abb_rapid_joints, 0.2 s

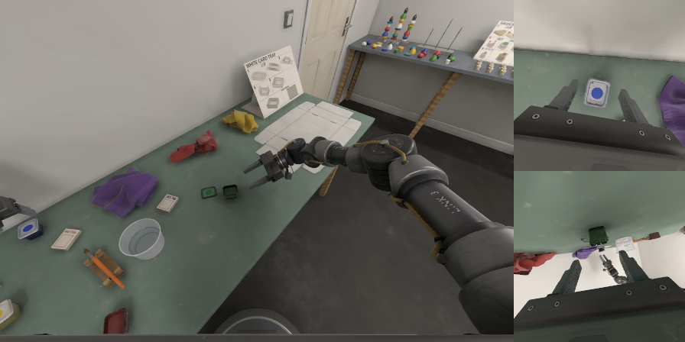R joints 77 10 -121 50 2 58 -113, 599 29 78, -26 87 -42, -96 -29 0, 69. L joints 87 87 -108 79 -49 -10 -59, 424 764 82, 32 27 -91, 64 -77 0, 74. Torso joints 768. Base. Head 0 48. Camera 129 0 642, 67 0 -74, 0 -100 0
T_ROB_R: MoveAbsJ [76.6,9.9,-120.7,50.0,1.9,57.6,-113.1], vmax, fine, tool0;
T_ROB_R: g_MoveTo 69.5;
T_ROB_L: MoveAbsJ [87.4,87.2,-107.8,79.3,-48.8,-9.7,-58.9], vmax, fine, tool0;
T_ROB_L: g_MoveTo 73.8;
Set_torso [767.5];
Set_base [0.0,0.0,0.0];
Set_head [0.0,48.1];

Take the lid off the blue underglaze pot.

T_ROB_R: MoveAbsJ [76.7,10.0,-120.7,50.3,1.9,57.5,-113.1], vmax, fine, tool0;
T_ROB_L: MoveAbsJ [83.7,84.8,-109.6,76.5,-43.7,-8.3,-58.1], vmax, fine, tool0;
Set_base [0.4,0.0,0.0];
